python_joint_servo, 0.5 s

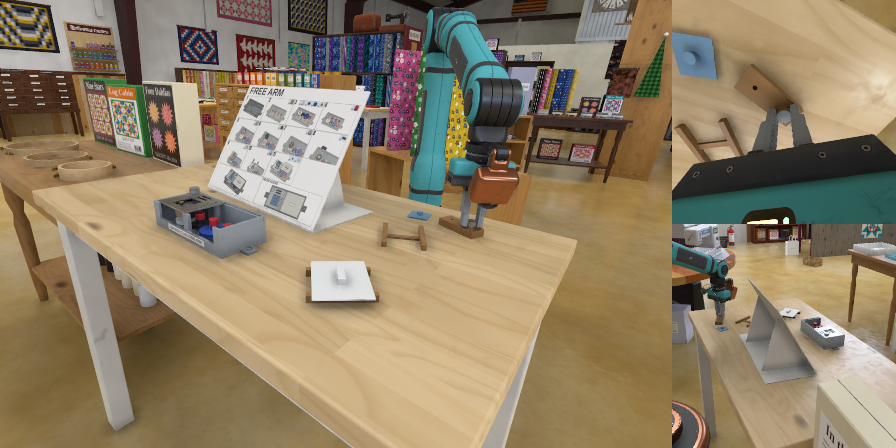R joints -31 -8 122 0 66 1, 477 247 32, 0 0 -100, -50 87 0, 18. Base. Camera 1200 398 277, -78 -52 -36, -56 82 4
arm.servo_j([-0.534, -0.141, 2.125, 0.001, 1.154, 0.015])
arm.gripper.move(0.018)
base.move(0.000, 0.000, 0.000)

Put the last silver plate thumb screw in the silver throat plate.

arm.servo_j([-0.428, -0.106, 2.020, 0.002, 1.226, -0.323])
arm.gripper.move(0.000)
